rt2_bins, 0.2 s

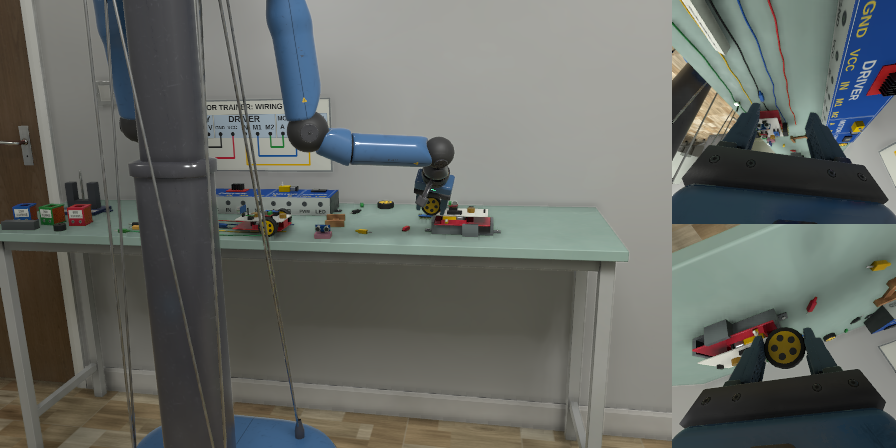R 343 -504 888, 65 13 -75, 2 98 19, 53. L 468 223 954, -8 -45 -89, 93 -35 9, 65. Base. Camera -1344 -645 1270, 94 23 -24, 23 -97 -3

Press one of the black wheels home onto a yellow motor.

0 128 125 125 123 125 128 137 128 128 128 128 128 128 79 128 128 128
